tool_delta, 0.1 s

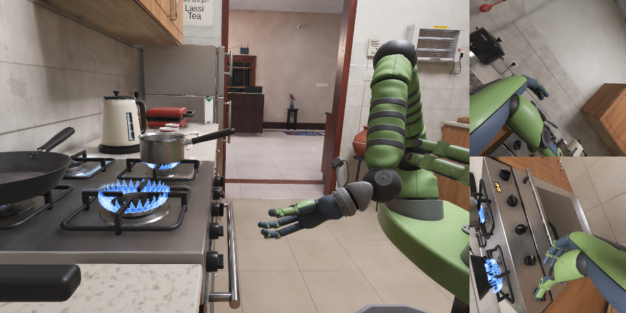R 84 273 567, -92 1 -39, -22 81 55, 51, tips 15 8 146, 23 74 144, 6 75 143. L 262 88 347, -54 -13 83, 76 34 55, 118, tips 15 27 141, 23 -110 144, 6 -110 144. Camera 1147, 1 23 97, 100 -3 0

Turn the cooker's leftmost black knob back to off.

R452494536490509511499t500499499i500500500m500500500 L500500500500500500500
